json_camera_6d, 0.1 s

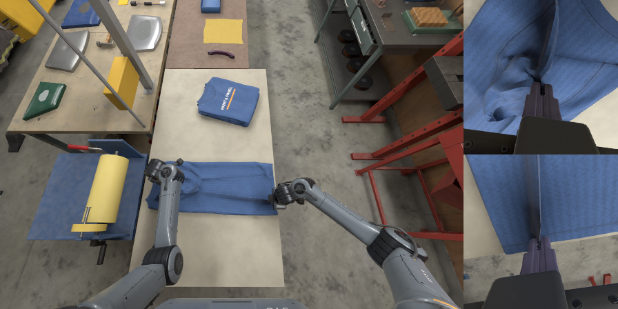R 212 233 903, 1 36 93, 0 -93 36, 3. L -292 134 892, 1 37 93, -51 -80 32, 4. Base. Head 0 69. Camera 980, 0 -36 -93
{"right": {"position": [0.212, 0.233, 0.903], "rotation": [-1.000, 0.000, 0.006, 0.002, -0.932, 0.362], "gripper": 0.003}, "left": {"position": [-0.292, 0.134, 0.892], "rotation": [-0.858, 0.479, -0.183, -0.513, -0.798, 0.317], "gripper": 0.004}, "base": [0.000, 0.000, 0.000], "head": [0.000, 1.201]}

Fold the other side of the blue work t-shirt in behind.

{"right": {"position": [0.212, 0.230, 0.915], "rotation": [-1.000, 0.000, 0.006, 0.002, -0.933, 0.360], "gripper": 0.002}, "left": {"position": [-0.291, 0.127, 0.918], "rotation": [-0.830, 0.520, -0.201, -0.557, -0.776, 0.296], "gripper": 0.002}, "base": [0.000, 0.000, 0.000], "head": [-0.001, 1.201]}
